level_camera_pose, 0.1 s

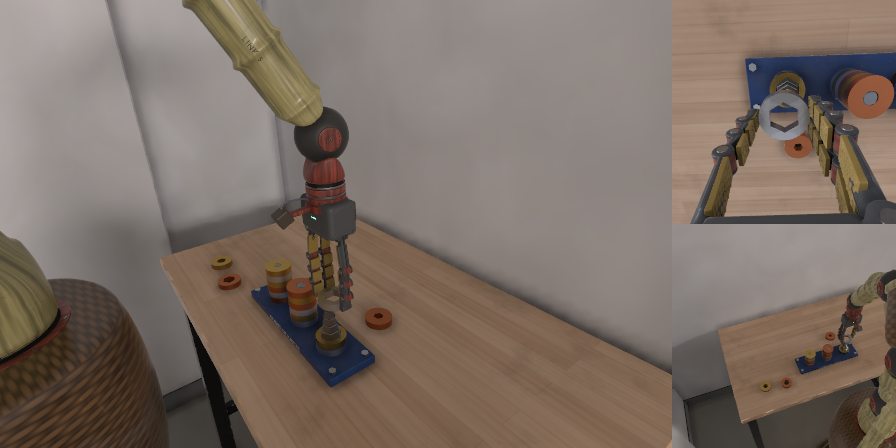R -28 391 586, 0 100 0, -56 0 83, 56. Base. Camera 533, -2 41 91, 100 6 0
R493598396500600500444500583056 B500500500

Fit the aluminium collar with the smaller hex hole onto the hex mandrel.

R490599396500600500444500583040
